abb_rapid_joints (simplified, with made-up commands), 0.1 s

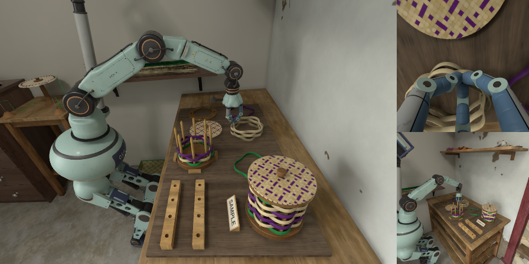R joints -10 46 63 -2 60 -43, 608 109 69, 0 0 -100, 60 80 1, 1, tips 0 -8 147, 6 3 146, -9 5 147. Torso joints 177. Base. Camera 509 -745 591, -8 82 -56, 100 3 -9
MoveAbsJ [-9.8,45.9,62.6,-1.9,60.5,-43.0], v10, fine, tool0;
g_MoveTo 0.9;
Set_thumb [0.0,-7.8,146.6];
Set_index [6.4,3.0,146.0];
Set_middle [-9.1,5.2,147.0];
Set_torso [177.0];
Set_base [0.0,0.0,0.0];

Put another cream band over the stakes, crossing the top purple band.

g_MoveTo 0.0;
Set_thumb [0.0,4.0,139.6];
Set_index [-7.1,-4.7,135.8];
Set_middle [7.7,-4.7,136.1];
